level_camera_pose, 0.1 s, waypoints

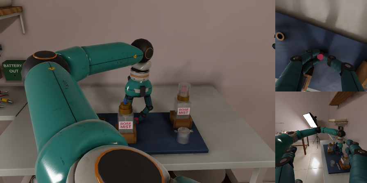R 347 108 457, -100 7 0, 0 -2 100, 126, tips 0 -75 146, 12 74 147, -12 74 147. L 4 400 644, -4 100 -2, 94 5 33, 7, tips 0 14 146, 12 -11 147, -12 -10 147. Base. Camera 430, 1 42 91, 100 -2 0
R587527364400507500500498600126t500500500i500500500m500500500 L501600411496600498594505533007t500500500i500500500m500500500 B500500500

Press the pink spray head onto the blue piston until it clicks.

L501593411495600498594505533000t500489496i500509496m500507497
